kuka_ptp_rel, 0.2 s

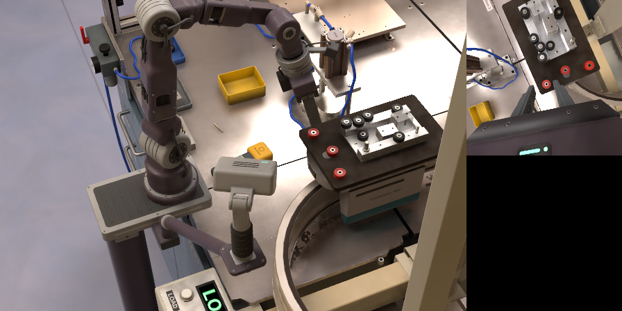R joints -23 -1 -23 114 -4 52 13, 431 -61 263, 26 -4 -97, -20 -98 -1, 43. Camera -138 -1146 1457, 22 64 -74, 93 -37 -4

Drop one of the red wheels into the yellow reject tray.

PTP_REL {A1 0.18, A2 0.45, A3 -0.11, A4 0.31, A5 0.29, A6 -0.75, A7 -0.39}
